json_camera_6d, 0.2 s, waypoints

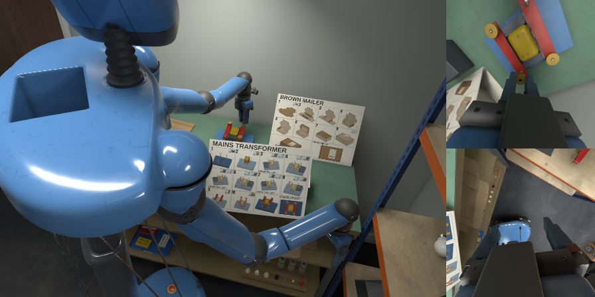R 370 359 1113, -4 76 65, 38 62 -69, 94. L 107 -145 1632, 3 83 55, -56 -45 70, 22. Base. Camera 1936, 4 -76 -65
{"right": {"position": [0.370, 0.359, 1.113], "rotation": [0.925, -0.218, 0.310, 0.377, 0.616, -0.691], "gripper": 0.094}, "left": {"position": [0.107, -0.145, 1.632], "rotation": [-0.830, 0.331, -0.448, -0.556, -0.446, 0.701], "gripper": 0.022}, "base": [0.000, 0.000, 0.000]}

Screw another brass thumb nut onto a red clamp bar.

{"right": {"position": [0.370, 0.359, 1.113], "rotation": [0.925, -0.218, 0.310, 0.377, 0.616, -0.691], "gripper": 0.094}, "left": {"position": [0.106, -0.142, 1.635], "rotation": [-0.830, 0.332, -0.447, -0.556, -0.447, 0.701], "gripper": 0.000}, "base": [0.000, 0.000, 0.000]}
